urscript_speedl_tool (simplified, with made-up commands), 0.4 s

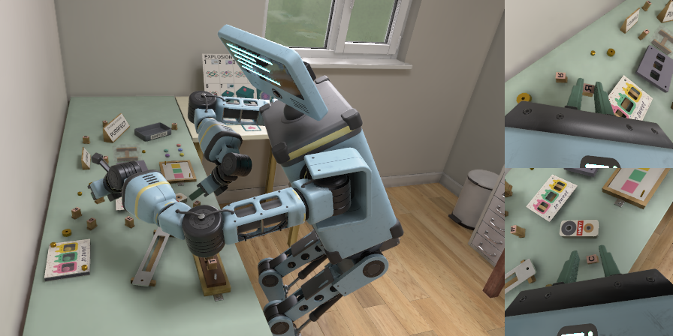R -113 738 1124, -59 75 30, 46 0 89, 38. L -413 722 1059, -57 65 50, 66 0 75, 21. Base. Camera 803, 5 48 87, 100 -10 0

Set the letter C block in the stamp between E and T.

right: speedl(in_tool([0.000, 0.000, 0.000, 0.00, 0.00, 0.00]), a=5)
right: rq_move(168)
left: speedl(in_tool([-0.150, 0.081, -0.230, -0.28, -0.13, 0.24]), a=5)
left: rq_move(221)
set_base([0.000, 0.000, 0.000])
